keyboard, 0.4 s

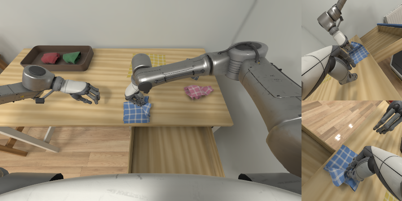R -52 566 364, 39 92 3, -92 39 -8, 0, tips 17 41 135, 25 55 136, 6 53 135, -11 51 131. L -291 537 354, 25 97 3, -96 26 -9, 19, tips 16 -33 134, 25 -68 136, 6 -68 135, -12 -69 131. Base. Head 0 56. Camera 1460, 0 83 56, 100 0 0

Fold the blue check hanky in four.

R> a25 f13 s2 i1 q2 l8
